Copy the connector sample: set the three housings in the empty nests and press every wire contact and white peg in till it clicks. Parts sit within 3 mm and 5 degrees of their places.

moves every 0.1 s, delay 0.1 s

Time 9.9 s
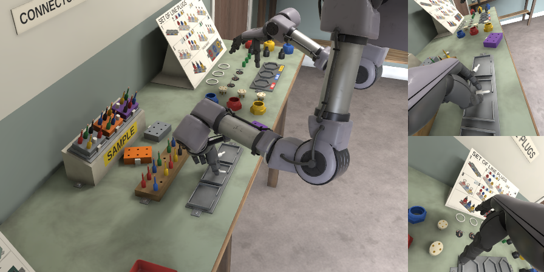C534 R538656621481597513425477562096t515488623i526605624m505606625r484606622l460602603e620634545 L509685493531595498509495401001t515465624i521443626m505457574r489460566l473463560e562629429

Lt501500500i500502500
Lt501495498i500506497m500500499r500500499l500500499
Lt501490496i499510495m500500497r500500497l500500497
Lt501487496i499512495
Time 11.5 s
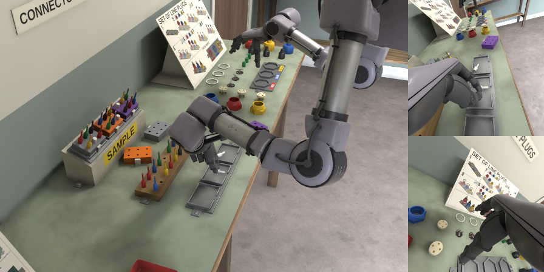C534 R538656621481597513425477562096t515488623i526605624m505606625r484606622l460602603e620634545 L507680485532595496503495400000t515460623i521449624m505456568r489459560l473462554e558624421

L480502438499508497500t500499501i500501501
L477501440500506498500t500496500
L477499448500504500500t500497500
L486498469t500494498i499507498m500500499r500500499l500500499
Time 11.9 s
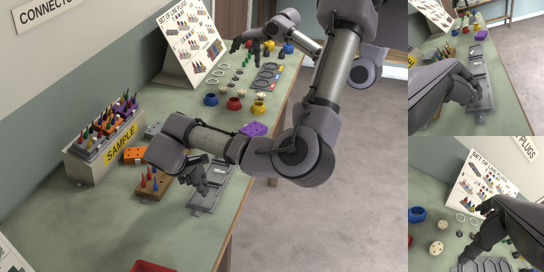C534 R538656621481597513425477562096t515488623i526605624m505606625r484606622l460602603e620634545 L499680460534594492492494400000t515460624i521448626m505457574r489460566l473463559e545609404

L495499491t501488496i499513495m500500497r500500497l500500498
Lt502485494i499516493l500500497
Lt501494498i499507497m500500497r500500497
Lt502497499i500503499m500500497r500500497l500500498
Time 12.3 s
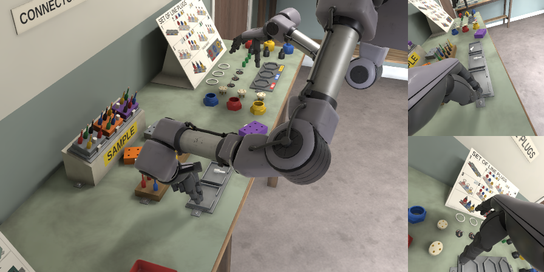C534 R538655622481597513425477562096t515488623i526605624m505606625r484606622l460602603e620634545 L497680456534594491492494401000t513458624i521451625m505457572r489460564l473463557e542604401

L500500501t502498499i500502499m500500497l500500498
L504499508501501502500t501502499i500498500m500500499r500500499l500500499
L509498516501502504500t501508500i501490501m500500503r500500503l500500502
L516500529502502507500t500513500i501485500m500500505r500500505l500500504
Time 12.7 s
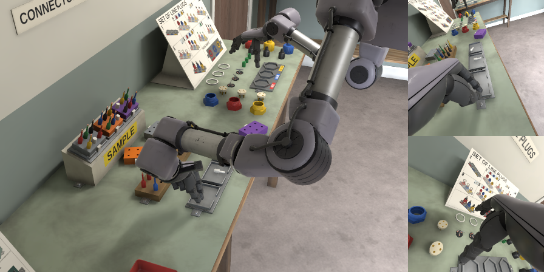C534 R538656621481597513425477562096t515488623i526605624m505606625r484606622l460602603e620634545 L498679458532594492491494401000t514460624i521449625m505457569r489460561l473463555e542604401

L521503540503502509500t500512501m500500505l500500504
L522503548504501511500i501492500
L520500551505500513500
L516495551506498514500t501500500
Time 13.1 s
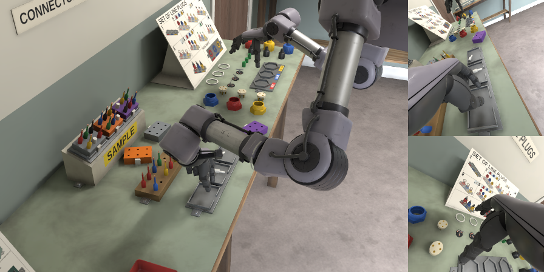C534 R538656621481597513425477562096t515488623i526605624m505606625r484606622l460602603e620634545 L505680474519598495489497401012t514473624i522435626m505457574r489460566l473463559e552612405

L513492547506496513500
L508497533504496510500
L504504520503497507500
L502505509
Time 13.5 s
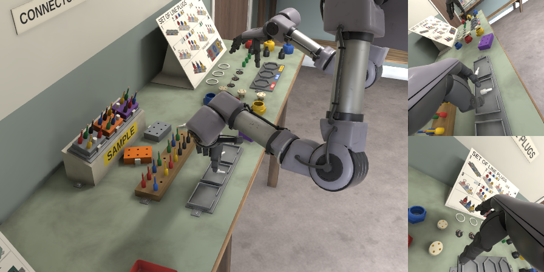C534 R538655622481597513425477562096t515488623i526605624m505606625r484606622l460602603e620634545 L509679491503600502494502400012t515472624i522434626m505457574r489460566l473463559e567624418

hold
hold
hold
L500506501500499500500
L500511503499498500500
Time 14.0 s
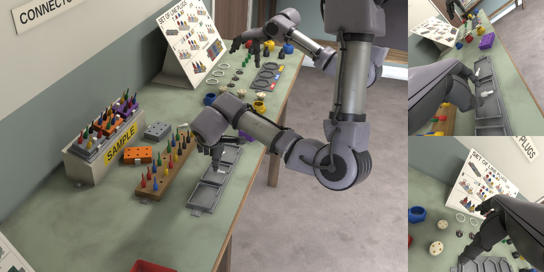C534 R538656621481597513425477562096t515488623i526605624m505606625r484606622l460602603e620634545 L509680492501600503495503400012t515472624i522434626m505457574r489460566l473463559e570626421

L501514503
L501512502
L500509499
L499505500
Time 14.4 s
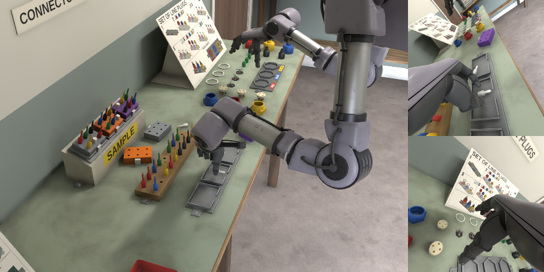C534 R538655622481597513425477562096t515488623i526605624m505606625r484606622l460602603e620634545 L509684493501600502496502400012t515472624i522434626m505457574r489460566l473463559e572628425

L500503500
hold
hold
hold
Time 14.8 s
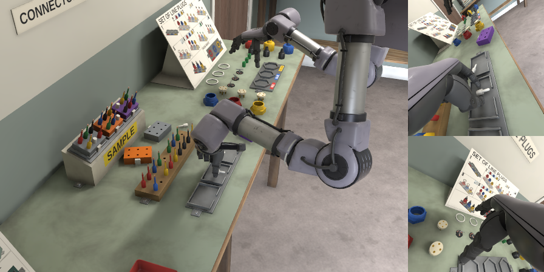C534 R538656621481597513425477562096t515488623i526605624m505606625r484606622l460602603e620634545 L509686493501600502496502400011t515472624i522434626m505457574r489460566l473463559e573628426

L500501500
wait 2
Lt500497501i500504500
Lt500496500i500506500
Lt500495500
Lt500494500i500506500
Li499506500
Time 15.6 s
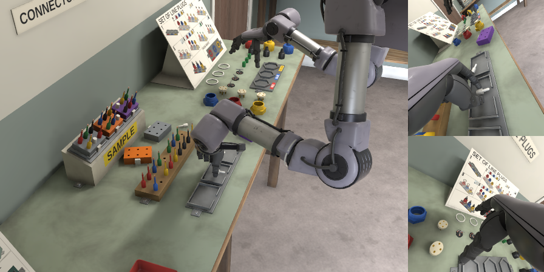C534 R538656621481597513425477562096t515488623i526605624m505606625r484606622l460602603e620634545 L509686493501600502496502400006t515469625i522440626m505457574r489460566l473463559e572628426

Lt500494500i499506500
Lt500493499i499507499
Lt500495498i500505498
Lt501490497i499510496m500500498r500500498l500500499
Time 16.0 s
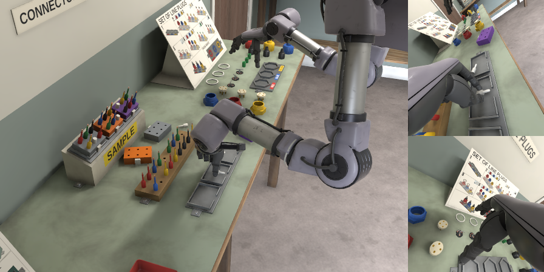C534 R538656621481597513425477562096t515488623i526605624m505606625r484606622l460602603e620634545 L509686493501600502496502400001t515467625i521444627m505457574r489460566l473463559e572628426

Lt502485495i499514494m500500497r500500497l500500497
Lt502483494i499515493m500500497
Li499515494m500500497r500500497
Lt503484495m500500497r500500497l500500498
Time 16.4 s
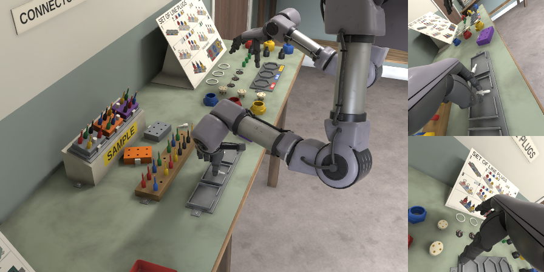C534 R538656621481597513425477562096t515488623i526605624m505606625r484606622l460602603e620634545 L509686493501600502496502400000t514466624i521446626m505457572r489460563l473463557e572628426

Lm500500497l500500498
Lm500500497r500500497l500500498
L500500500m500500497l500500498
L500497500t504484495m500500497r500499497l500499498
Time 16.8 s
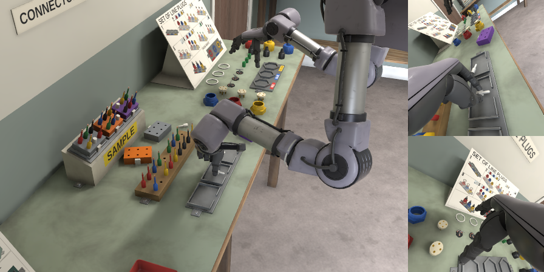C534 R538656621481597513425477562096t515488623i526605624m505606625r484606622l460602603e620634545 L509686493501600502496502400000t513465624i521446626m505457568r489460560l473463555e573628426

L500492500
L500488500i499515493m500500497r500499498l500499498
L500490500
hold
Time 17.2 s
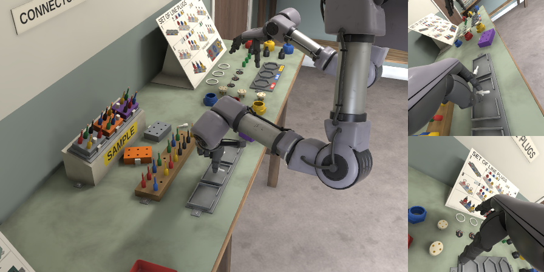C534 R538656621481597513425477562096t515488623i526605624m505606625r484606622l460602603e620634545 L509682493501600502496502400000t513465624i521446626m505456564r488459557l473462552e572627424

Lt505484495m500499499r500499499l500499499
L500499500
L500499500
L498499498499497499500
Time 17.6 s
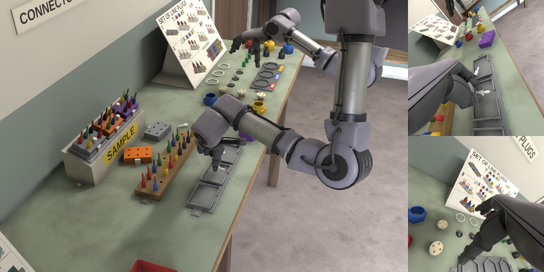C534 R538656621481597513425477562096t515488623i526605624m505606625r484606622l460602603e620634545 L509682493501600502496502400000t514465624i521446626m505456563r488458556l472461551e572627424

L496498493497493498500
L492497487494487497500
L488499481492480496500
L486501478491475496500
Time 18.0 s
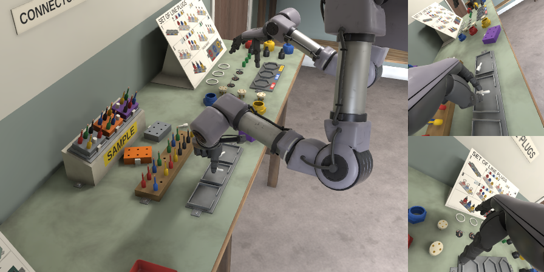C534 R538656621481597513425477562096t515488623i526605624m505606625r484606622l460602603e620634545 L507681489504600497509496401000t514465624i521446626m505456563r488458556l472461551e571626422

L485501477490473496500
L484501476491471497500
L483501477492471498500
L482501477493470500500
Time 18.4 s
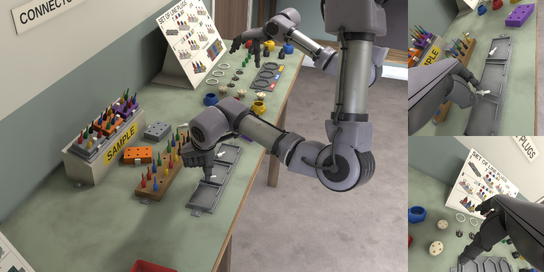C534 R538655622481597513425477562096t515488623i526605624m505606625r484606622l460602603e620634545 L501681480513598488546483413000t514465624i521446626m505456563r488458556l472461551e571624419

L482499478494470502500
L482498479496471503500
L482498479497471504500
L480497479498470506500
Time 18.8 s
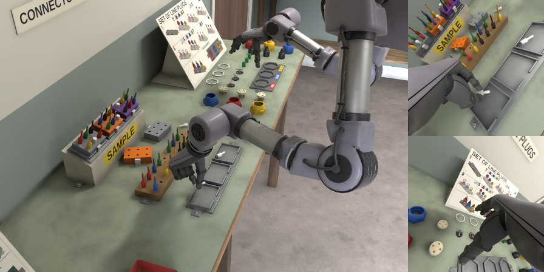C534 R538656621481597513425477562096t515488623i526605624m505606625r484606622l460602603e620634545 L494681470517598487577479440000t514465624i521446626m505456563r488458556l472461551e571623416

L480497479500470507500
L480496480501471508500
L479496481502472510500
L481499483503473511500
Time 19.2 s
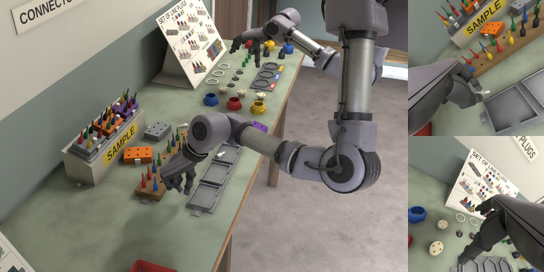C534 R538656621481597513425477562096t515488623i526605624m505606625r484606622l460602603e620634545 L484679461509599495598490482000t514465624i521446626m505456563r488458556l472461551e572622414

L483503485504475512500
L488510488504481510500t506484495r500499500l500499500
L493519494502490506500
L498520499
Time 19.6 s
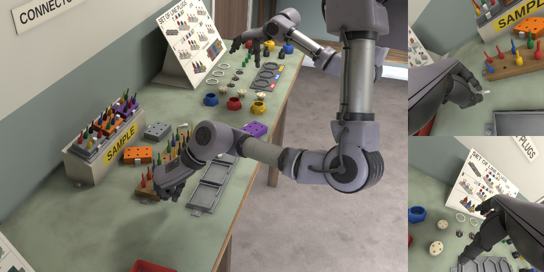C534 R538656621481597513425477562096t515488623i526605624m505606625r484606622l460602603e620634545 L478681457498600500600502507000t515465624i521445626m505456563r488458556l472460551e574623416

L500513501
L500506500500500500500
hold
hold
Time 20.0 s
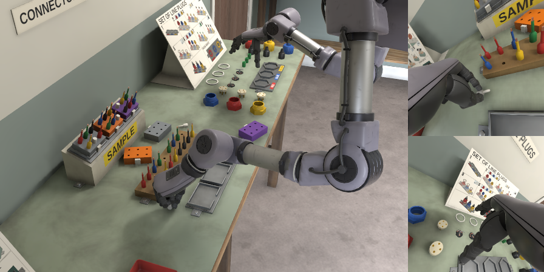C534 R538656621481597513425477562096t515488623i526605624m505606625r484606622l460602603e620634545 L478686457497600500600503508000t516465625i521445626m505456563r488457556l472460551e575625419

hold
Lt502492498i499508497
Lt499500500i500501500
L500499500t500501500i500499500
hold
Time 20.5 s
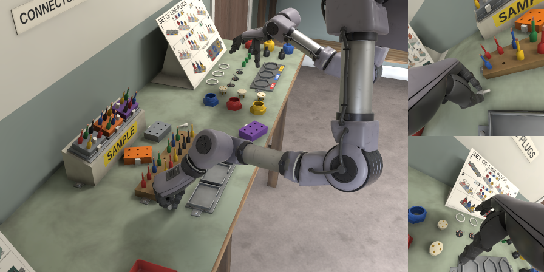C534 R538656621481597513425477562096t515488623i526605624m505606625r484606622l460602603e620634545 L478686457497600500600503508002t515467625i521444626m505456563r488457556l472460551e575625419

Lt501500500i500499500
Lt501501500
Lt501505499i501495499m500500501
Lt500507499i501491499m500501505r500502504l500502504
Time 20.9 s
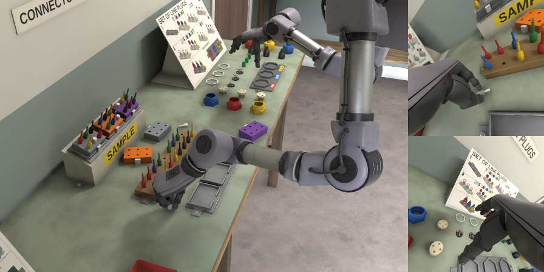C534 R538656621481597513425477562096t515488623i526605624m505606625r484606622l460602603e620634545 L478686457497600500600503508004t516468625i521443626m505456563r488457556l472460551e575625419

Lt500505500i501492500m500502507r500503506l501503505
Lt499501500m500501507r500502507l501502506
Lm500500506r500501506l500501505
Lm500499504r500500504
